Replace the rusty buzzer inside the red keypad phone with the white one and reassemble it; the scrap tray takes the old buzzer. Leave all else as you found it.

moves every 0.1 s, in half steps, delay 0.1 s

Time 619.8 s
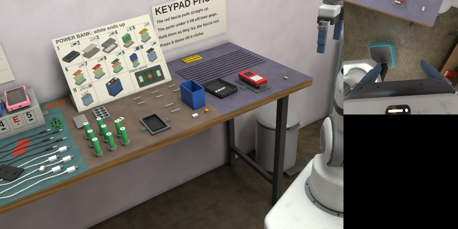C533 R609609492499600500568501573110e588526406

hold
B504500500
B514500500
B526500500
B537500500
B542500500
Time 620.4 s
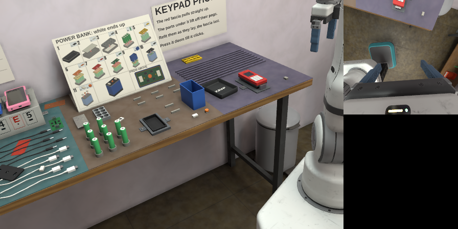C533 R602609499499600500568501573110e581526412

B542500501
B537500501
B527500501
B514500501
hold
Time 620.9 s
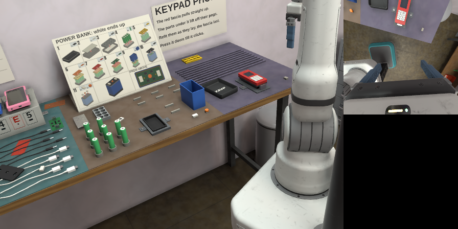C533 R591610509499600500568501573110e571526422

hold
hold
hold
hold
R494508508500502500466 B500500500
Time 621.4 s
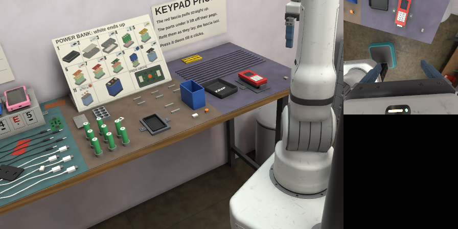C533 R591609509499600500568501573110e570526423

R486520520500504500500
R473538536500510500500
R463552548500514500500
R455562560500516500500
R450568565500516500500
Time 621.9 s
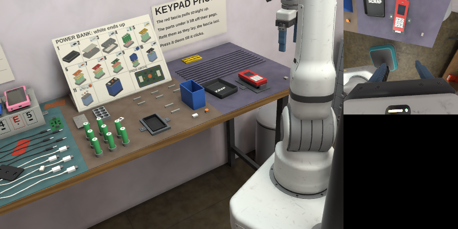C533 R583619519499600499574501567076e571527433

R450570565502518501500
R450568565502518501500
R452568565503518499500
R452568565501518498500
R452566561500516500500
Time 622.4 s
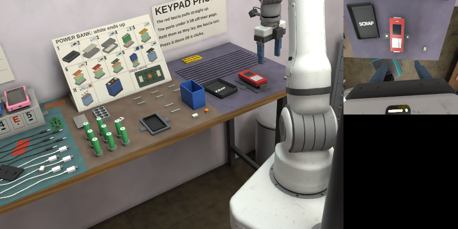C533 R572635533500600500583500556076e570532449

R456560556502516501500
R467546544502512501500
R477530529502508501500
R489514513
hold
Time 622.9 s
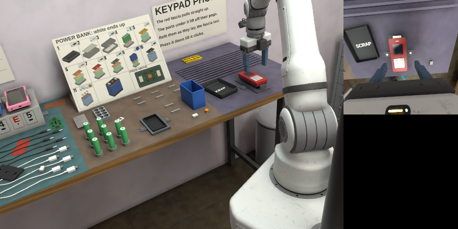C533 R564647544500600500588500547076e566540465

hold
hold
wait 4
R496508503500500500488
R494520504
R490532506
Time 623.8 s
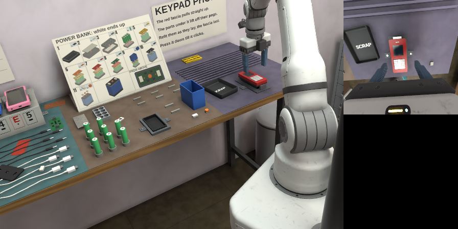C533 R563647544500600500588500547075e566540465

R490536506500502500500
R492534507
R496530503
R499522502
R500514500
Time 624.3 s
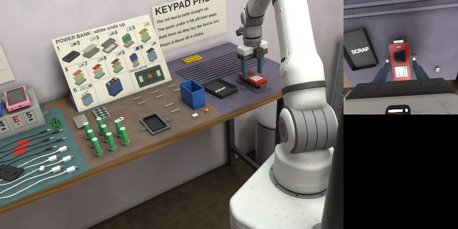C533 R561656546500600500589500546064e565543471

hold
R500502500
R500500500500500500480
hold
hold
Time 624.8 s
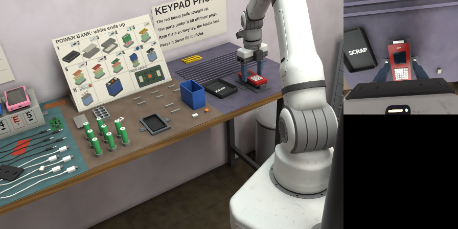C533 R561658546500600500589500546063e565544471

hold
hold
hold
hold
R500500500500500500490
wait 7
R500488500
R500476500
R501466498
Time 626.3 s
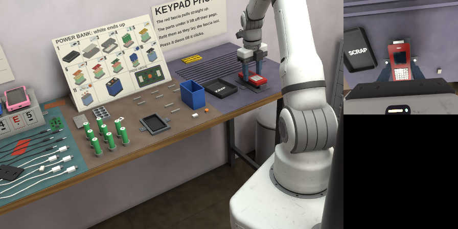C533 R561657546500600500589500546051e565544471

R501470498
R500482500
R500492500
hold
hold
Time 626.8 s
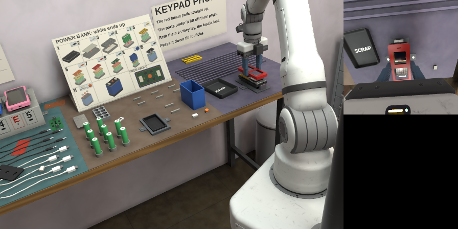C533 R561651546500600500589500546051e565542468

hold
R508496506
R521492517
R545494536
R565498550
R580500560
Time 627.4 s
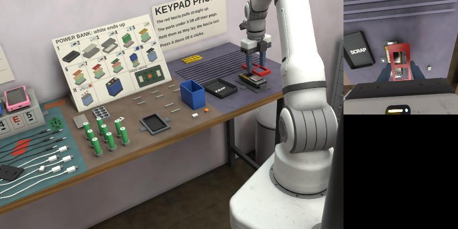C533 R569650552500600500589501546051e568545472

R584500564
R583502566
R580506564
R565518550
R546530534
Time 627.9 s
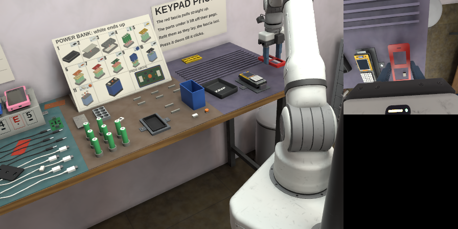C533 R588652567499600499589501546051e577555484

R526542520
R513546511
R503546504
R500538500
R500528500
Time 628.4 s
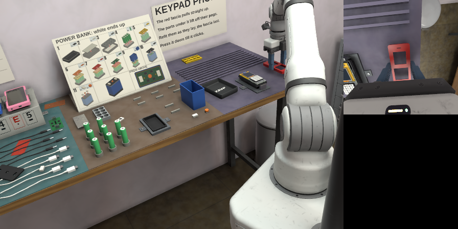C533 R592662570500600500589500546051e580560488

R500516500
hold
hold
R498502499500500500513
hold
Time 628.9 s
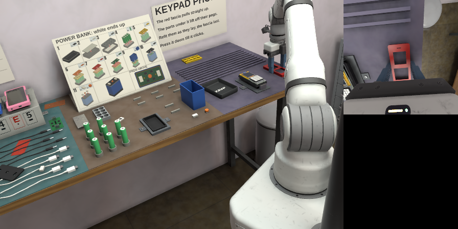C533 R592664570500600500589500546054e580562489

R500502500
hold
R500496500
R500484500
R498468499
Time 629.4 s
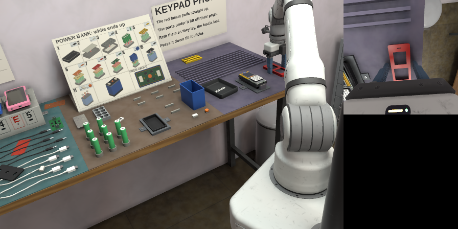C533 R592664570500600500589500546064e580562490

R491442491
R478426482500500500490
R452438461
R430468443
R416492431
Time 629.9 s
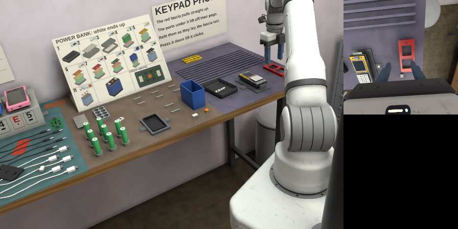C533 R583651563500600500589500546054e575552480

R412498430
R416500431
R422500437
R439500452
R460500469
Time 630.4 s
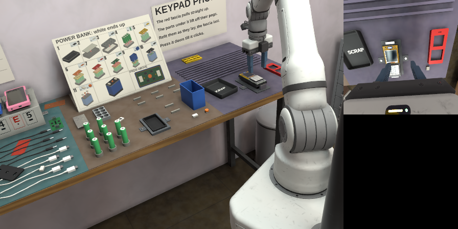C533 R564651547500600500589500546054e566542469

R483500485
R494500495
hold
hold
R500510500
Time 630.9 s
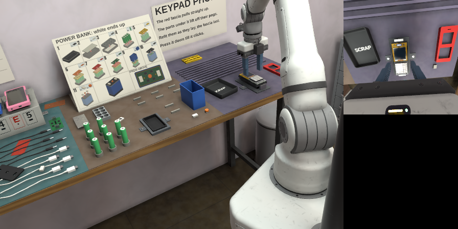C533 R561651545500600500589500546054e565541468

R502520501
R500528500
R500528500
R500522500
R500516500
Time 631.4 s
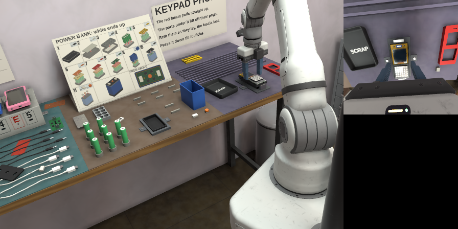C533 R561656545500600500589500546054e565543470

hold
hold
hold
R500500500502500501486
hold
R501500498500500500500
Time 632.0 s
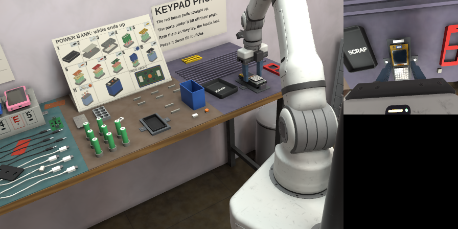C533 R561658545500600500589500546044e565544471

hold
R500500500500500500494
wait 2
R500488500
R500476500
R500468500
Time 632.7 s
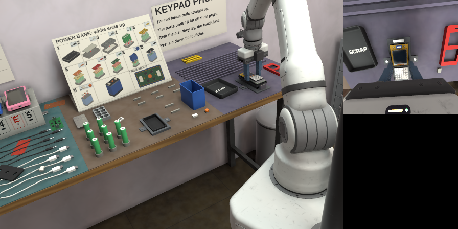C533 R561657545500600500589500546043e565543470

R500470500
R502480501
hold
hold
hold
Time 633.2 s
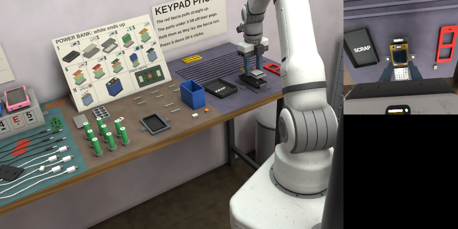C533 R562652545500600500589500546043e565542468

hold
R508494511
R519490525
R539492553
R554500576
R558514578
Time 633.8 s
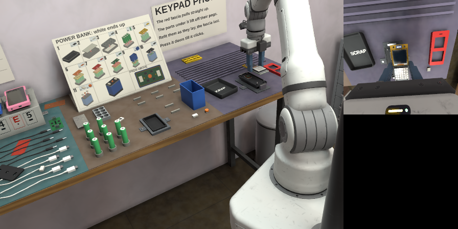C533 R567650552500600500589500546043e567544471

R549528564
R530540539501500498500
R516550521
R505550507
R502544501
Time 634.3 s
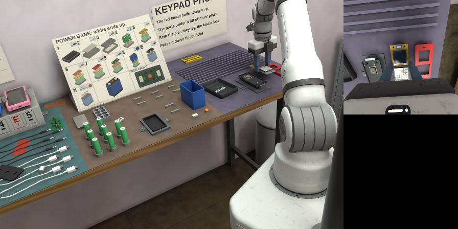C533 R575661564500600500589500546043e571555484

R500532500
R498520499
R500508500
hold
hold
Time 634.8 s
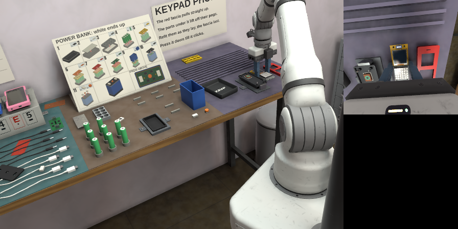C533 R575665564500600500589500546043e571557486

R501504498500500500510
hold
hold
hold
R496496498
R496486498
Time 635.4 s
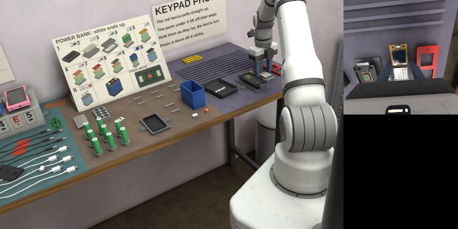C533 R576665565500600500589500546053e572557486

R495462497
R494436495
R478430482
R452444465
R433468451500500500467
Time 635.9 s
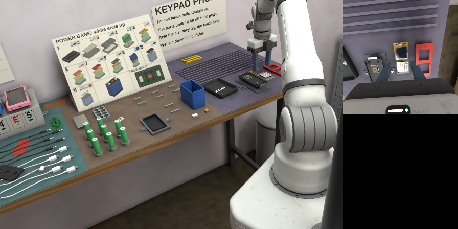C533 R572653562500600500589500546053e569550479

R426486447
R440500455
R462510472
R484512488
R496508496
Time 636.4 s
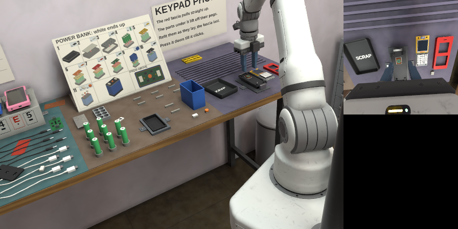C533 R559651552500600501589500546035e564545472

hold
hold
R500500500
R500502500
R500508500
R500516500
